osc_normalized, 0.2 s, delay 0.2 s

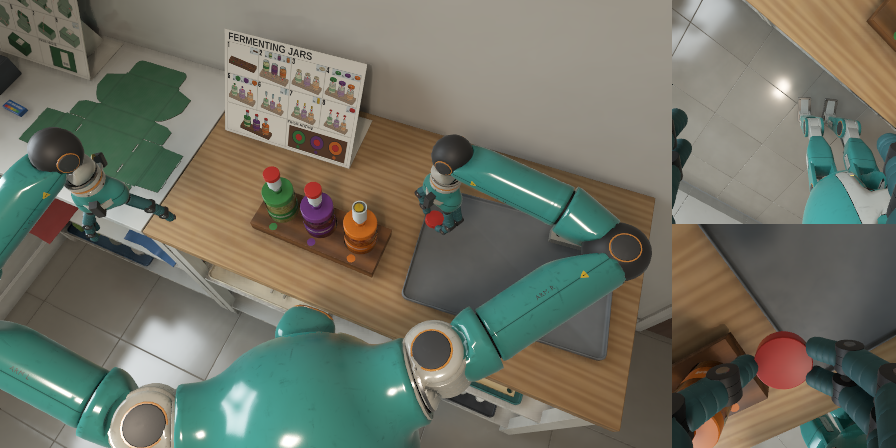R 347 -347 195, -1 0 -100, -88 -47 1, 32, tips 0 -27 145, 12 23 146, -12 22 146. L 397 272 341, 0 0 -100, 0 -100 0, 126, tips 0 75 145, 12 -74 147, -12 -74 147. Base. Camera -80 -97 1088, 46 -3 -89, -19 -98 -7

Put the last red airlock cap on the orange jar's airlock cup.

[0.087, 0.240, 0.115, -0.005, 0.000, 0.030, 0.73, 0.000, 0.000, 0.000, 0.000, 0.000, 0.000, 0.000, 0.000, 0.000, 0.000, 0.000, 0.000, 0.000, 0.000, 0.000, -1.00, 0.000, 0.000, 0.000, 0.000, 0.000, 0.000, 0.000, 0.000, 0.000, 0.000, 0.000, 0.000]
